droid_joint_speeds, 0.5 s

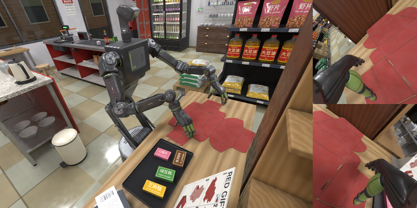R joints 39 24 -34 91 20 -86 39, 571 -192 860, -8 2 -100, 98 -15 -8, 96, tips 15 -12 123, 21 106 124, 4 106 125, -13 107 122, -28 104 102. L joints 49 22 -35 70 34 -71 13, 636 199 860, -7 0 -100, -98 17 7, 96, tips 15 12 123, 21 -106 124, 4 -106 125, -13 -107 122, -28 -104 102. Torso joints 434. Base. Camera 835 -783 1477, -50 66 -56, 82 57 -7

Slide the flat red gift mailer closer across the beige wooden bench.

[-0.15, 0.01, -0.03, -0.08, -0.06, 0.22, 0.00, 0.00, 0.000, 0.000, 0.000, 0.000, 0.000, 0.000, 0.000, 0.000, 0.000, 0.000, 0.000, 0.000, 0.000, 0.000, 0.000, -0.15, 0.02, 0.00, -0.07, -0.02, 0.20, -0.05, 0.00, 0.000, 0.000, 0.000, 0.000, 0.000, 0.000, 0.000, 0.000, 0.000, 0.000, 0.000, 0.000, 0.000, 0.000, 0.000, 0.000, 0.000, 0.000, 0.000]
